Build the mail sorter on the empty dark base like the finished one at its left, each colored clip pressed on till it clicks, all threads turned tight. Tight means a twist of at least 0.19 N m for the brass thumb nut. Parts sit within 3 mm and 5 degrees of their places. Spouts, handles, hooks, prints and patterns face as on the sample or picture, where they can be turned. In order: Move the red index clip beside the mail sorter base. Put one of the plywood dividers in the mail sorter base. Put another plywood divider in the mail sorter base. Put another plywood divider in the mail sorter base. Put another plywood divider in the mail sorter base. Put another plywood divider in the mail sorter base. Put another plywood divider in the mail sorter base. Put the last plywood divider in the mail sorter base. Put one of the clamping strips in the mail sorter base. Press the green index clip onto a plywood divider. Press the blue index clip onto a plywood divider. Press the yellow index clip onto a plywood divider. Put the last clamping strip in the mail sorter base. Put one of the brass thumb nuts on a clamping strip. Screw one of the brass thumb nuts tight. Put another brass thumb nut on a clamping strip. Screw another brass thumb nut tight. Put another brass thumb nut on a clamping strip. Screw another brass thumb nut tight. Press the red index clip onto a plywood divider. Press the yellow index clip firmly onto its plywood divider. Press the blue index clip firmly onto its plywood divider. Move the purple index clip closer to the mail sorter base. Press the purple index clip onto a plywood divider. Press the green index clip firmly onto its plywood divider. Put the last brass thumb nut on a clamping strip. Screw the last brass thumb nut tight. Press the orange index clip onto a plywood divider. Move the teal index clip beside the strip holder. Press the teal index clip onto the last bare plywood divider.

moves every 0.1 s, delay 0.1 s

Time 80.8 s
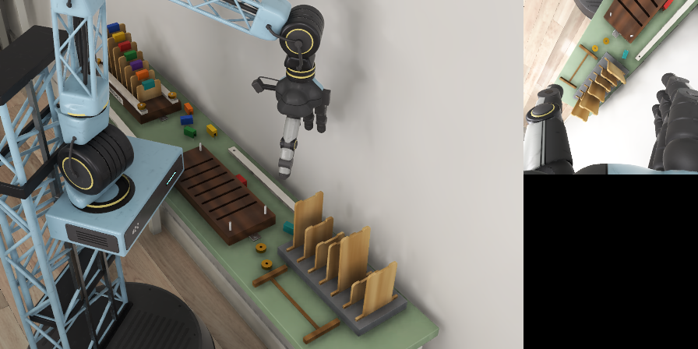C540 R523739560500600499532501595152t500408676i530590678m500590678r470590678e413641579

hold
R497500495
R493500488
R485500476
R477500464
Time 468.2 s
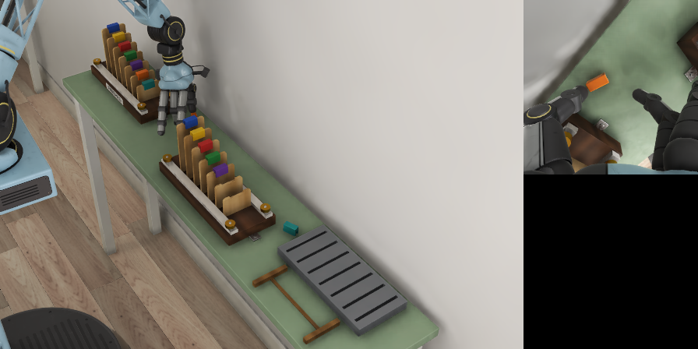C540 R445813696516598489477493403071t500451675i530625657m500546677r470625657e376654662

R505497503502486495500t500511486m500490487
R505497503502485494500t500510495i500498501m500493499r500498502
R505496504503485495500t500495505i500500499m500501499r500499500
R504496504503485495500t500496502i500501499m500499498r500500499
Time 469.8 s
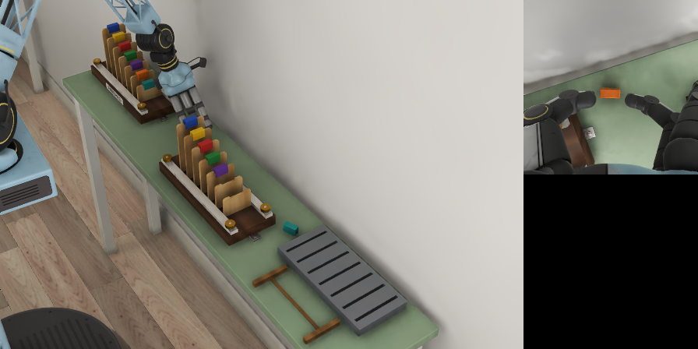C540 R450812700533594509525500403043t500466658i530625657m500532660r470625657e377650659

R501516500t500502500m500495500
R501514500500499500500
R500509499t500503500m500495500
Rt500506500m500495500
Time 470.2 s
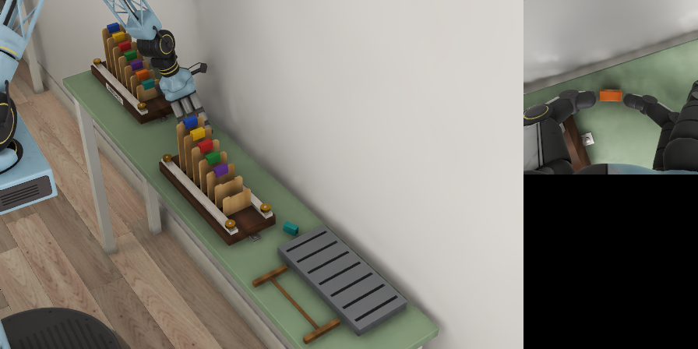C540 R450818700533594509526500403038t500467658i530625657m500528660r470625657e378654661

Rm500495500
Rm500495500
Rt500502499i500499501m500494498
Rt500509495i500496503m500483491r500496503
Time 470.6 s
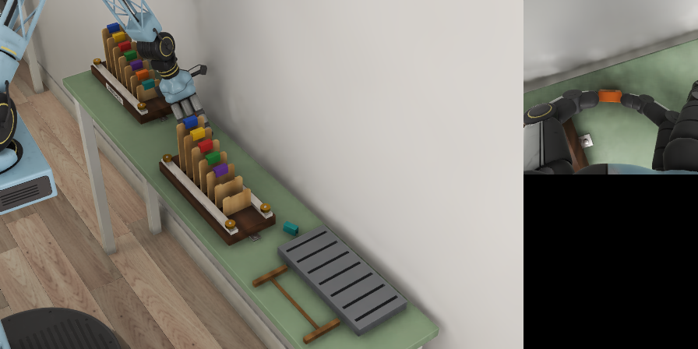C540 R450818700533594509526500403031t500470658i530625657m500525660r470625657e378654661

Rt500517491i500492506m500473484r500493506
Rt500516492i500493506m500475486r500493506
R500499500t500517492i500492506m500474486r500492506
R500494500i500492506r500492506
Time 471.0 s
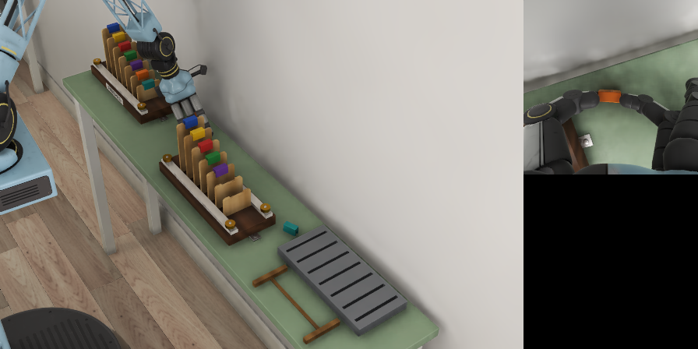C540 R450818700533594509526500403029t500471658i530618662m500523659r470618662e378654661

R501487499t500518491i500492506m500473485r500492506
R502479494500497499500i500492505r500492505
R503473488500493500500t500519490i500492505m500472483r500492505
R506465480500488500500
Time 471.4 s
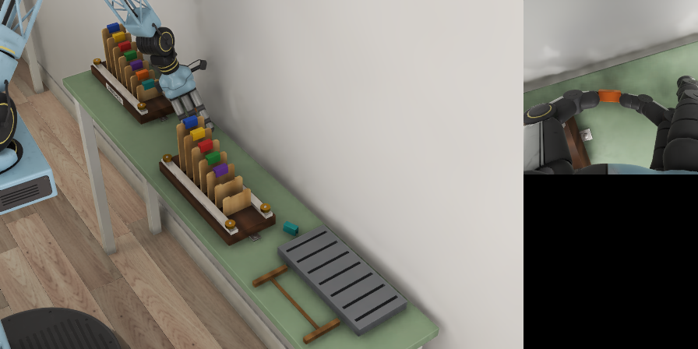C540 R451812699533594510529500404029t500471658i530608670m500523660r470608670e378650659

R510459473500484500500t500520490i500493504m500471483r500494503
R510457470500482500500i500494503m500470482r500494503
R509457469500482501500
R509459471500483501500t500520489i500496502m500469481r500494503e521465440
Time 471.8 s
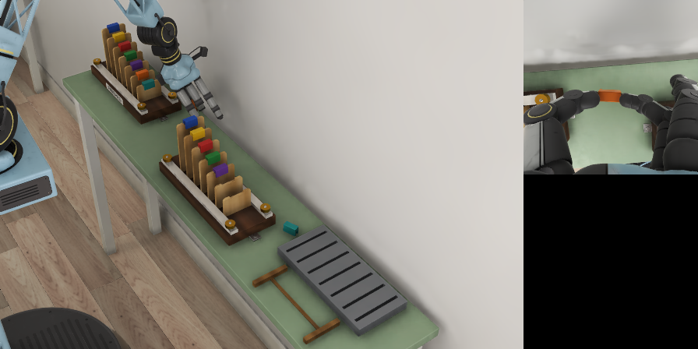C540 R455794687530594518552500415029t500471658i530600674m500523660r470601674e387631635

R509461473500484500500i500496502r500495502e515470444
R508465475500484500500e512476448
R508470475500485501500e511480450
R509473474500486501500e509484454
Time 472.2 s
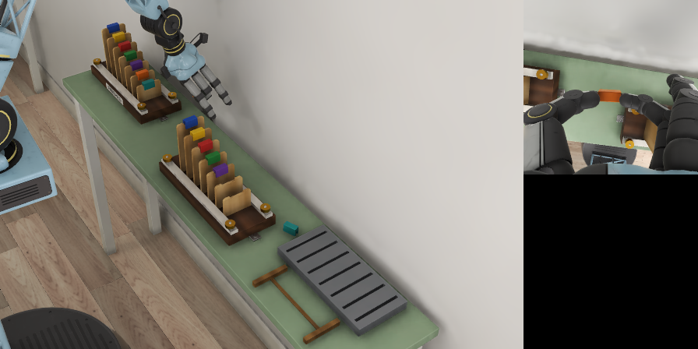C540 R458779676526593524570499428029t500471658i530596676m500523660r470596676e391620613

R509481475500486501500i500498500r500499501e511489459
R508488476500487501500e513493464
R508493476500487501500e514495468
R508493475500487500500
